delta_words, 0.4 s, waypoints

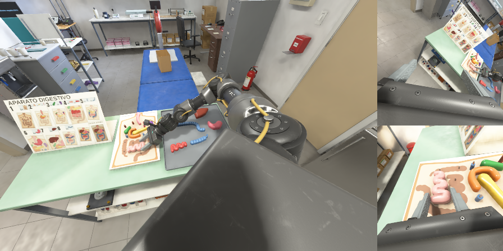R -259 602 387, -76 58 -29, -37 -2 93, 49. L -526 274 -201, -36 63 69, 71 -29 64, 110. Base. Head -50 49. Camera 1487, 0 75 66, 100 0 0

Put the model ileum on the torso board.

R down 9 tipaway 0 close 10 L right 0 B500500500
